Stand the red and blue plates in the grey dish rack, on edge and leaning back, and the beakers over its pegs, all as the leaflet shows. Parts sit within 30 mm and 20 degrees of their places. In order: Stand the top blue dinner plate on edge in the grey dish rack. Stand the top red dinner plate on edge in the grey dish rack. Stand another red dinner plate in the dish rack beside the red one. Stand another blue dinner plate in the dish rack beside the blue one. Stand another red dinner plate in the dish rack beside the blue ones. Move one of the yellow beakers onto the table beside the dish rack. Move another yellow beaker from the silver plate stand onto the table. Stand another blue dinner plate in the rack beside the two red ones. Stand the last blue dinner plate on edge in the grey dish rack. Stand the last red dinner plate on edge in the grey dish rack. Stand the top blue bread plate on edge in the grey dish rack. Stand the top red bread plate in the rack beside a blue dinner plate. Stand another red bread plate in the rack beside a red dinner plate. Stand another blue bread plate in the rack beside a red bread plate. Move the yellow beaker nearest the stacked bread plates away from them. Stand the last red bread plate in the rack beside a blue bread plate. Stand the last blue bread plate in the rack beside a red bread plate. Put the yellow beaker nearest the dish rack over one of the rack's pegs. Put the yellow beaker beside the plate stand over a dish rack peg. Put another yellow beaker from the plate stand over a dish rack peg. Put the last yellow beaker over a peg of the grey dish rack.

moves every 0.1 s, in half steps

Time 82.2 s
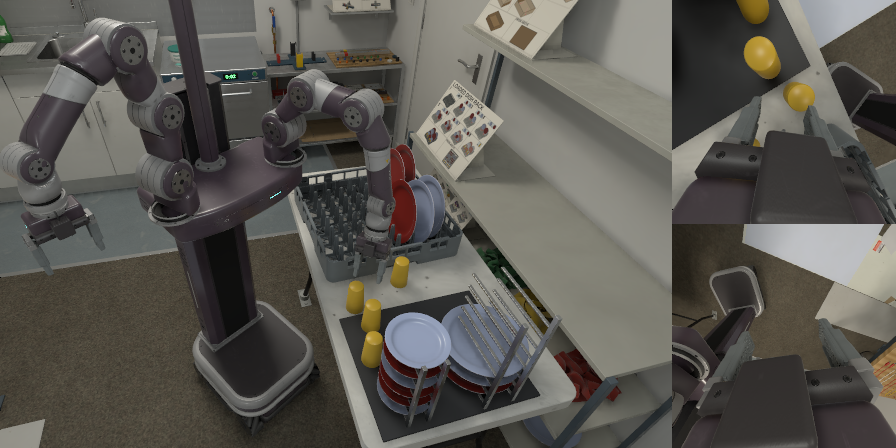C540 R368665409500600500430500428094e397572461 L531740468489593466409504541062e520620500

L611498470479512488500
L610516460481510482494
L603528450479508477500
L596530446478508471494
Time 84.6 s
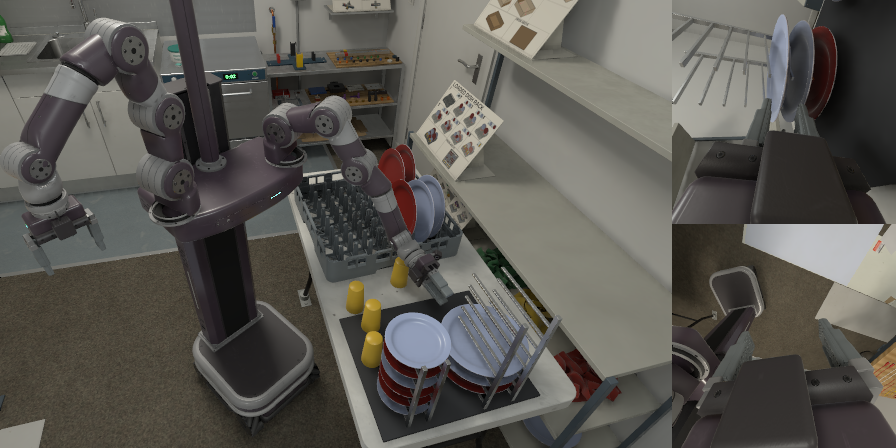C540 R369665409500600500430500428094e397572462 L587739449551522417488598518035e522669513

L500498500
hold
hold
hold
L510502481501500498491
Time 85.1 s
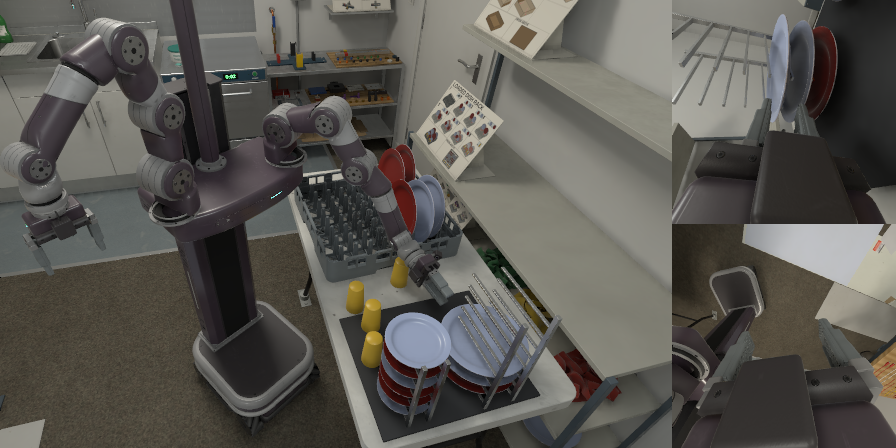C540 R369665409500600500430500428094e397572462 L587739448551522417488598518035e522669512

L522506459
L524508456
Re499500502 L520508463e512520479
L516506472
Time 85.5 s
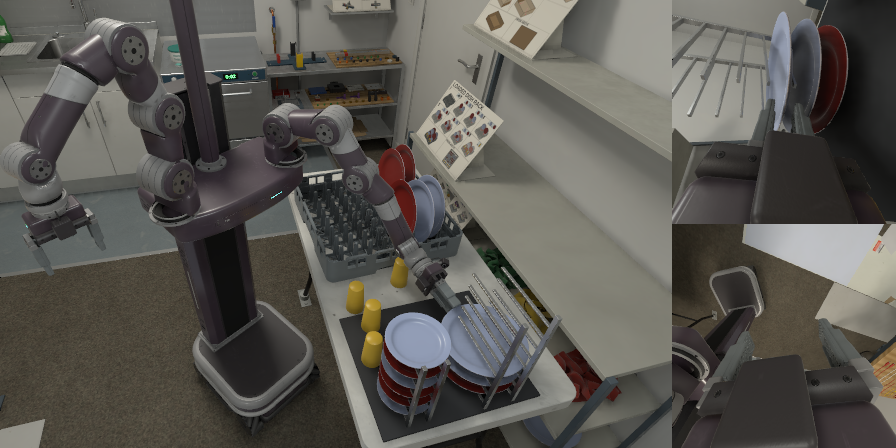C540 R369665409500600500430500428094e397572462 L591740441551521416489598518026e523674508

L512504479
L507500490
L502500497
hold
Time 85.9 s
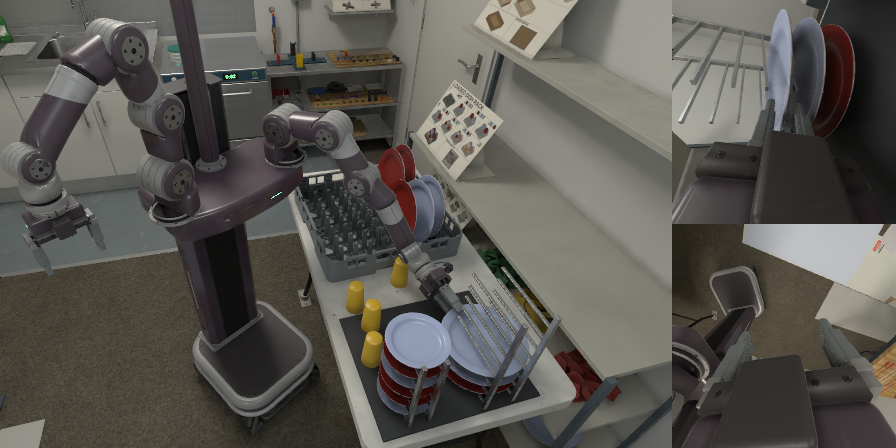C540 R369665409500600500430500428094e397572462 L593741437551522417489598518026e524676507

L497500501500500500474
hold
L499498502
hold
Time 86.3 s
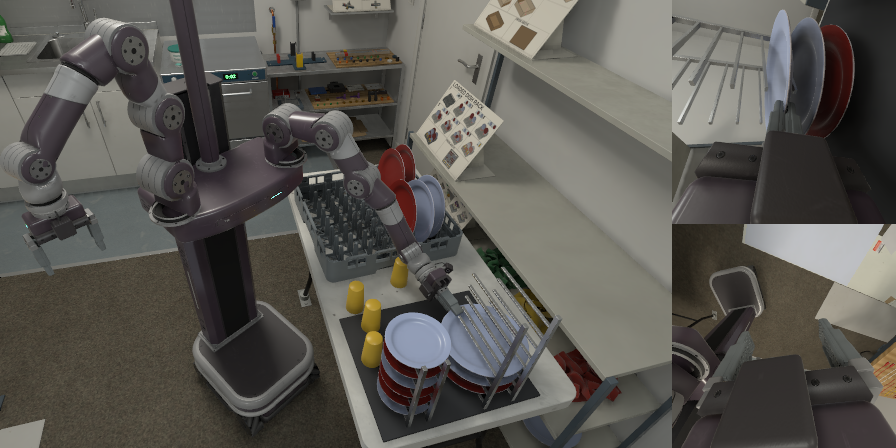C540 R369665409500600500430500428094e397572462 L593742437551522417489598518005e524676506

hold
hold
L509490516497498498500
L523482534495494497500
L541484558495486497500
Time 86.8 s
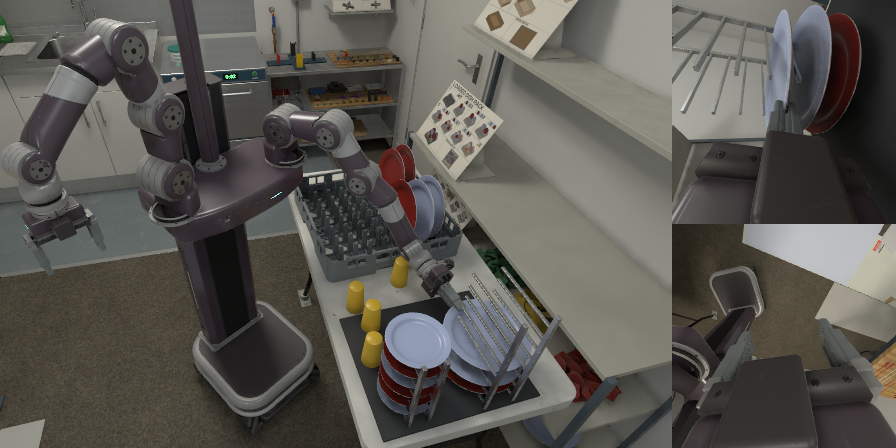C540 R369665409500600500430500428094e397572462 L597740441553520418489598517005e525676508

L552490573497478498500
L561494586498470499500
L565494591499464497500
L565496586499460497500
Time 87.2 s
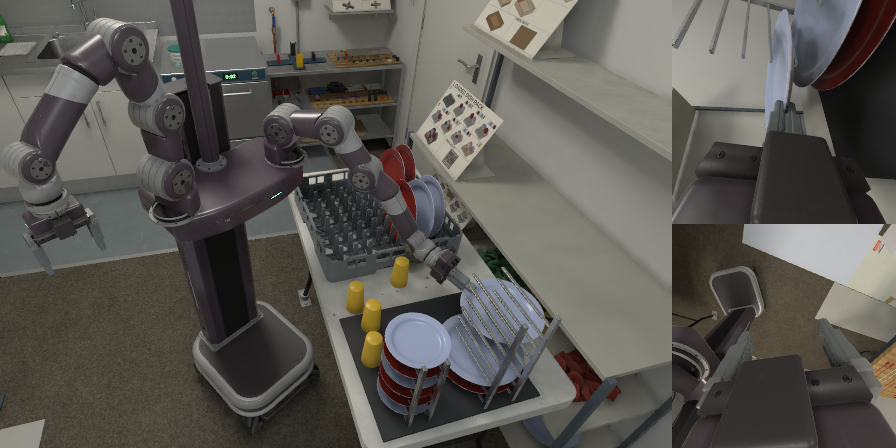C540 R369665409500600500430500428094e397572462 L609739459570520432486598514005e526675514

L560496580501462498500e511496512
L548490573510474499500e517476514
L535482566522488500500
L518472560531500501500
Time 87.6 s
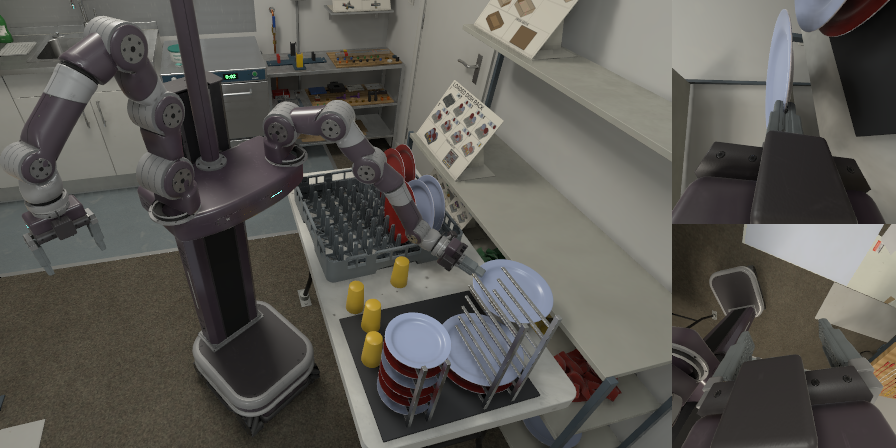C540 R369665409500600500430500428094e397571461 L619738474580527446483596522005e529670517

L501468556535508502500
L491458554535512502500
L483456554536514500500
L475456556534516499500
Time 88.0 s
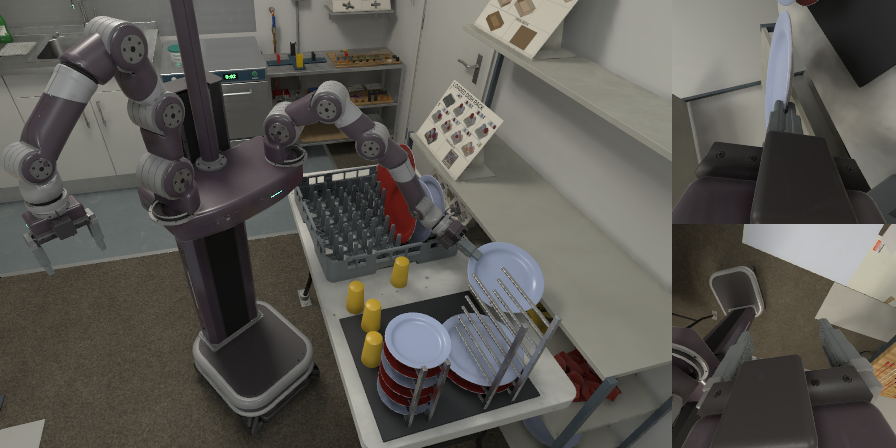C540 R369665409500600500430500428094e397571461 L617731484575541448484588545005e530654523

L470454557534518499500
L465450561534518499500
L464448562534518499500
L460444564534520499500
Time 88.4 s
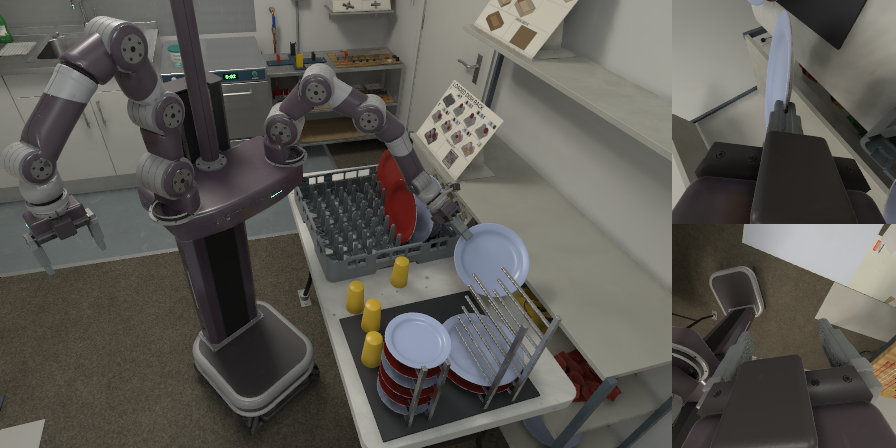C540 R369665409500600500430500428094e397571461 L609721498568556452492571570005e527636529

L459440566533522498500
L456434569529522495500
L454428573528522494500
L452424572522524496500
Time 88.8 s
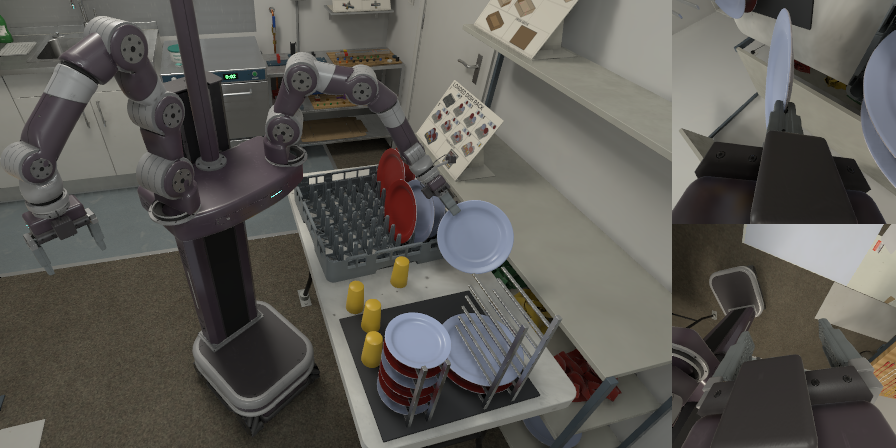C540 R369665409500600500430500428094e397571461 L601709511563564455503555583005e520618537

L454424570516526494500
L454424570509528494500
L452424572504528493500
L451428573502528494500
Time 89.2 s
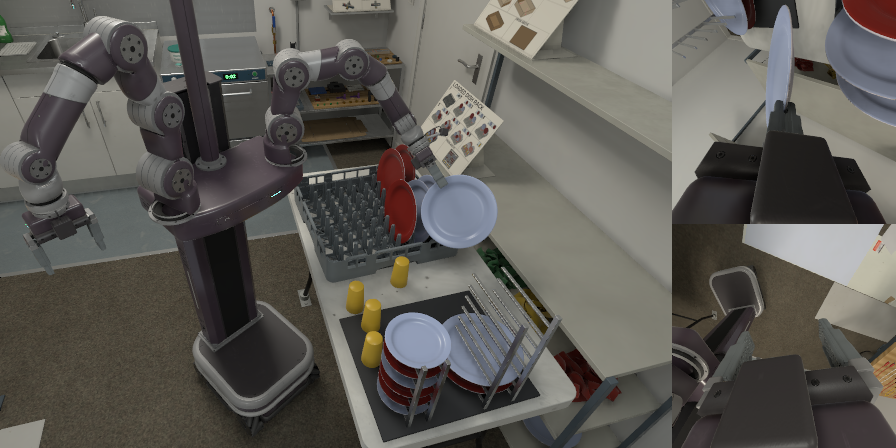C540 R369665410500600500430500428094e397571461 L590692528556565449524547585004e513604545

L450430575502528494500
L446434577502528494500
L444440581503528495500e466480540
L444448585503528495500
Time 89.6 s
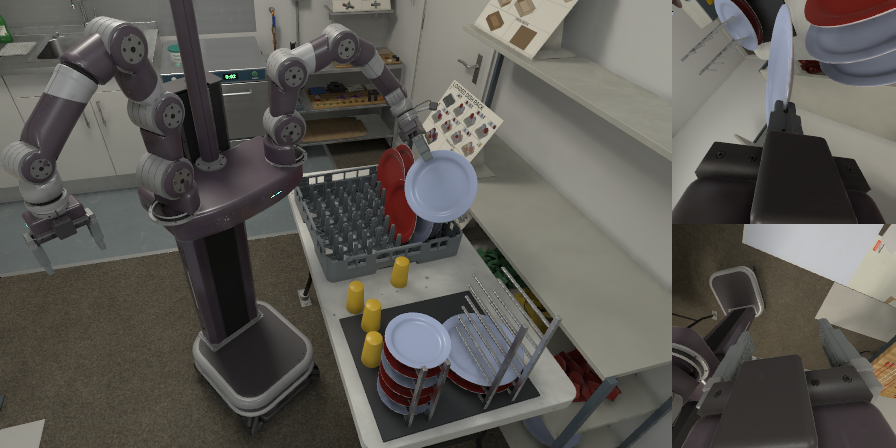C540 R369665410500600500430500428094e397571461 L579679544547565440542543580004e505597554

L444458588506528494500
L444466592509528494500
L443476594509526494500
L442486598512526493500
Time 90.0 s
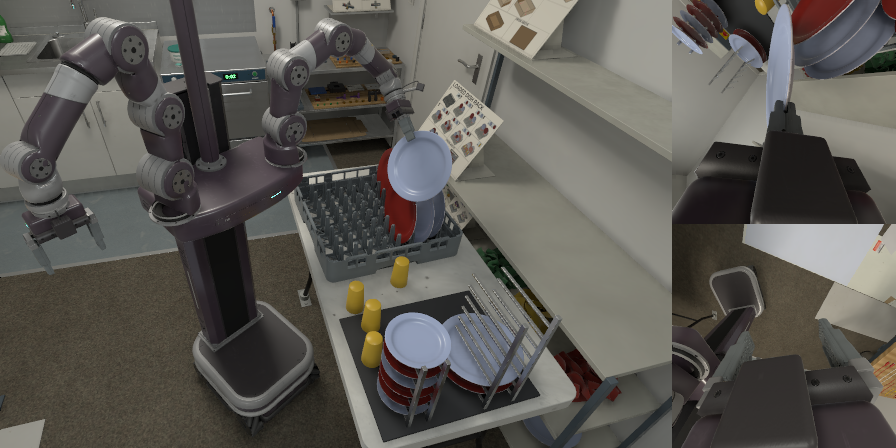C540 R369665410500600500430500428094e397572461 L567673564538568437558536573004e501596563

L442494598514524490500
L444504599517524489500
L446512599517524489500
L448522600518524488500
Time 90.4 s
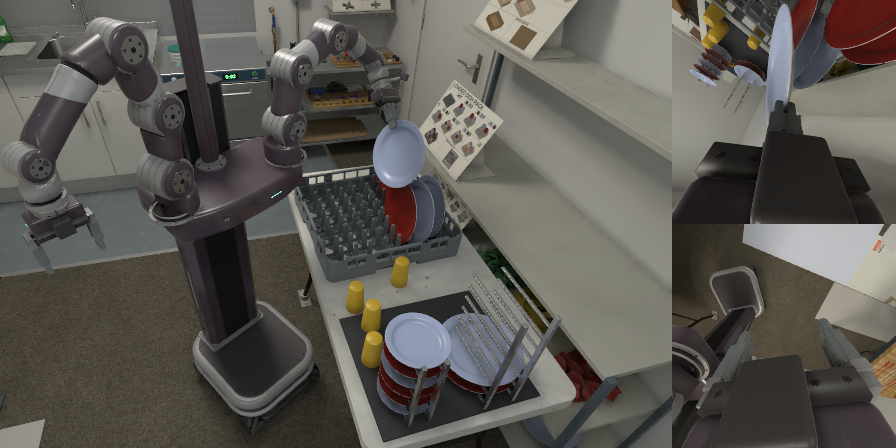C540 R369665410500600500430500428094e397572461 L555675585532573439572523565004e498598572

L451530599519524486500
L454538599521524483500
L459546595522524481500
L469554587522524481500
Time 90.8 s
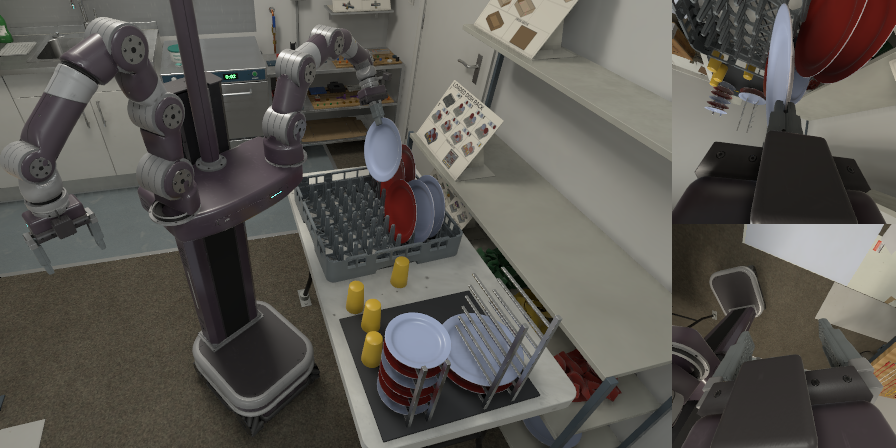C540 R369665410500600500430500428094e397572461 L546683606531578445584504553004e496606583

L477558574520522480500
L490556555517520482500
L498544535513516484500
L502526516508508491500
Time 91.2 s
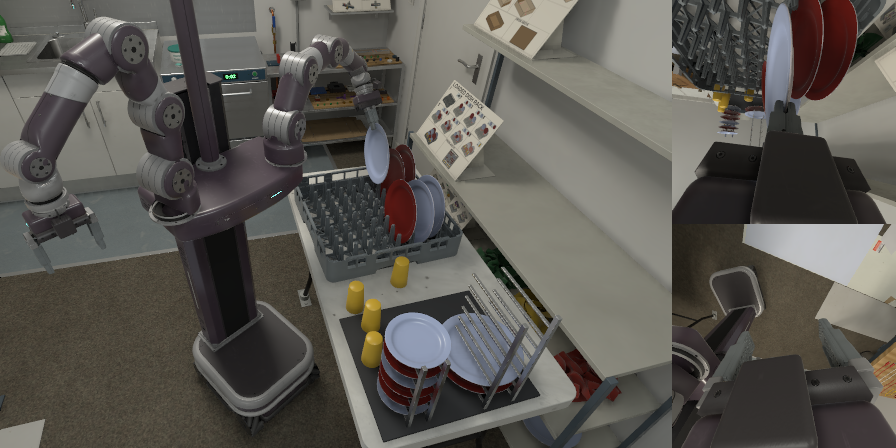C540 R369665410500600500430500428094e397572461 L544693616533580449590490542004e496615591

hold
hold
hold
hold
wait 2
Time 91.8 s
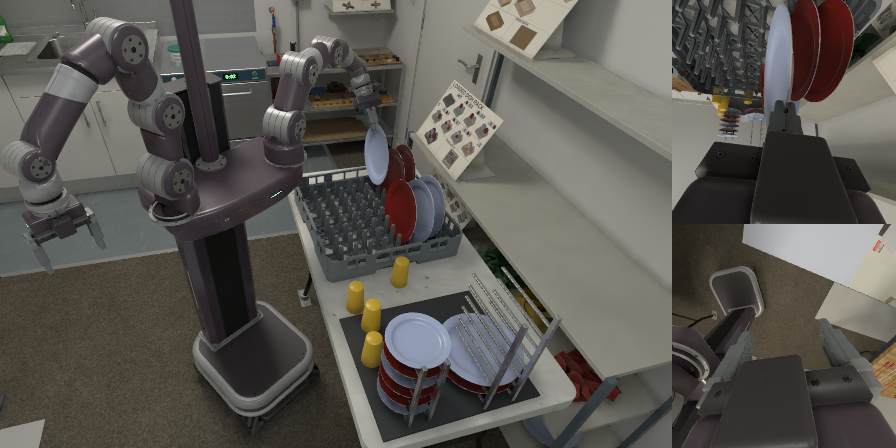C540 R369665410500600500430500428094e397572461 L544695617534580451590488541004e496615591

hold
L502496494
hold
hold
